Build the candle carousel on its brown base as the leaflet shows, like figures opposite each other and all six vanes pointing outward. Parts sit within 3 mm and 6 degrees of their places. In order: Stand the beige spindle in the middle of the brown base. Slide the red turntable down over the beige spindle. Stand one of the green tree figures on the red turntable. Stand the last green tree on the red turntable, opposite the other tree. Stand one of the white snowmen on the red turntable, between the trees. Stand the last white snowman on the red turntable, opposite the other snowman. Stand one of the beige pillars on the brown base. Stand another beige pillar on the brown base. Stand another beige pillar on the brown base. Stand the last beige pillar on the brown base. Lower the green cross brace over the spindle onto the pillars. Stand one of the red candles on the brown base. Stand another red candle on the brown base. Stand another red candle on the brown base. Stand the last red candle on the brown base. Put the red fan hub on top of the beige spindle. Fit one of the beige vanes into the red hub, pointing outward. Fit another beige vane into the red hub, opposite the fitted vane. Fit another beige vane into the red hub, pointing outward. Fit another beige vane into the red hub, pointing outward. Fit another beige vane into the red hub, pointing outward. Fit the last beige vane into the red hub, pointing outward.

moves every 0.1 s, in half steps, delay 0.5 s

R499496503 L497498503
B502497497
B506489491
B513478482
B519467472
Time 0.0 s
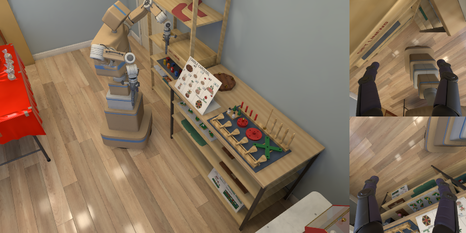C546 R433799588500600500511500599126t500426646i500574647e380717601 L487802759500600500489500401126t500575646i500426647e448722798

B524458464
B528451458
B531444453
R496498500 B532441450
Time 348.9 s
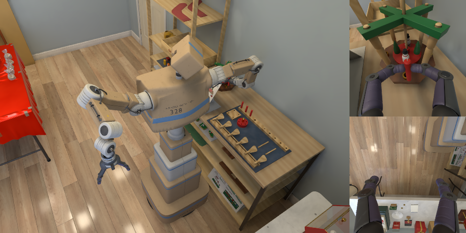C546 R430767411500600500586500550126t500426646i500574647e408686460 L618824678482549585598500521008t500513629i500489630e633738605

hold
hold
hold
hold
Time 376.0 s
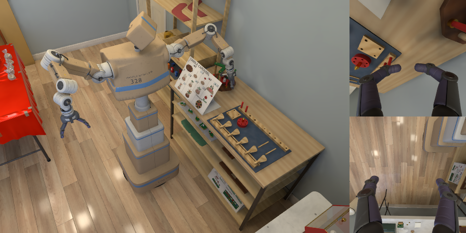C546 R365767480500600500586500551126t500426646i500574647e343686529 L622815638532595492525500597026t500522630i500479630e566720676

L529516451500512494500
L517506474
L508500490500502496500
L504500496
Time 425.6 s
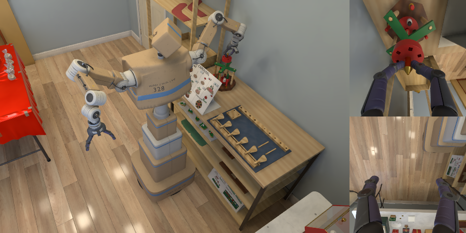C546 R405767459500600500586500552126t500426646i500574647e382686508 L612781700487594531409501460010t500514646i500487646e573692671

L498498502
L498500502
L498500500
L498500500
L498500500
hold
L498500500
L498500502
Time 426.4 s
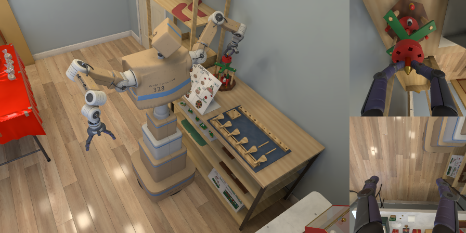C546 R405767459500600500586500552126t500426646i500574647e382686508 L612781700487594531409501460010t500514646i500487646e573692671

L498502502
hold
L498500500
L498500500
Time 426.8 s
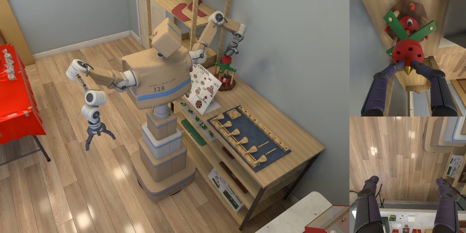C546 R405767459500600500586500552126t500426646i500574647e382686508 L612782700487594531409501460010t500514646i500487646e573692671

L498504500
L498506500
L498508502
L498506502
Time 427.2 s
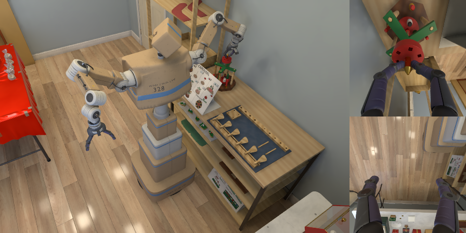C546 R405767459500600500586500552126t500426646i500574647e382686508 L612782700487594531409501460010t500514646i500487646e573693671

L498506500
L496506500
L496508500
L498506502
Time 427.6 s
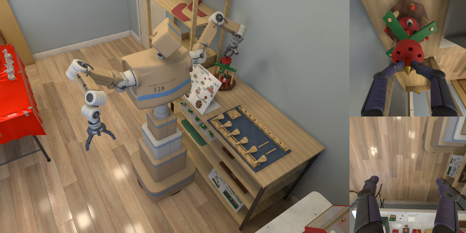C546 R405767459500600500586500552126t500426646i500574647e382686508 L612784700487594531408501460010t500514646i500487646e573693671

hold
L498496500
hold
hold
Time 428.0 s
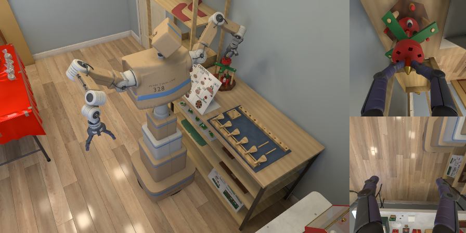C546 R405767459500600500586500552126t500426646i500574647e382686508 L612786700487594531409501460010t500514646i500487646e574694672

hold
hold
hold
L498498500t500492497i500512495
Lt500498499i500503499
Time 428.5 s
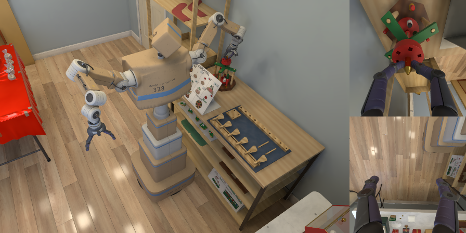C546 R405767459500600500586500552126t500426646i500574647e382686508 L612786700487594531409501460010t500514646i500487646e574695672

Lt500502500i500499500
Lt500504500i500497500
Lt500506500i500493500
Lt500516500i500483500
Lt500512500i500486500
Li500491500
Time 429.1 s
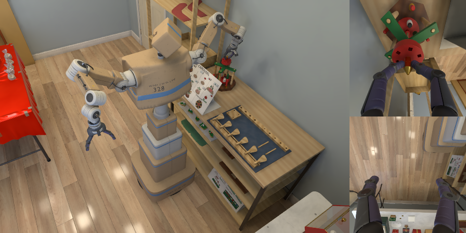C546 R405767459500600500586500552126t500426646i500574647e382686508 L612786700487594531409501460012t500515646i500486647e574695672

Lt500501500
hold
L500496500
L500492500
